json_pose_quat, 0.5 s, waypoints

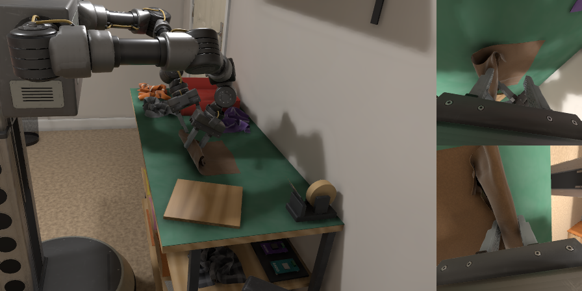R 478 -39 41, -47 1 -88, -88 2 47, 33. L 505 55 77, 35 -48 -80, 91 -2 41, 58. Base. Camera 212 -1134 608, 28 85 -44, 96 -27 8
{"right": {"position": [0.478, -0.039, 0.041], "rotation": [0.170, 0.677, -0.694, -0.176], "gripper": 0.033}, "left": {"position": [0.505, 0.055, 0.077], "rotation": [0.313, 0.714, 0.626, -0.026], "gripper": 0.058}, "base": [0.000, 0.000, 0.000]}

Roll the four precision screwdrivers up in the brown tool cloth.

{"right": {"position": [0.467, -0.038, 0.046], "rotation": [0.255, 0.649, -0.665, -0.268], "gripper": 0.026}, "left": {"position": [0.490, 0.053, 0.073], "rotation": [0.344, 0.714, 0.610, 0.007]}}
